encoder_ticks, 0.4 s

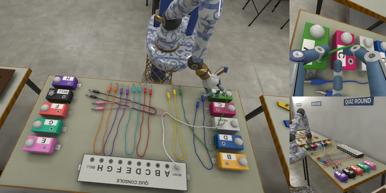R joints -27 30 -2 141 -54 -46 101, 384 306 114, 25 74 -63, 95 -32 0, 29, tips 0 -26 147, 17 10 146, -18 11 146. Torso joints 531. Base. Camera 858 -104 844, -49 -1 -87, -8 100 3
1742,2388,2021,3648,1437,1527,3194,29,0,-26,147,17,10,146,-18,11,146,531,0,0,2048

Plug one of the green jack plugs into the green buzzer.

1721,2362,2031,3652,1447,1579,3216,20,0,-27,146,12,6,147,-12,6,147,531,0,0,2048
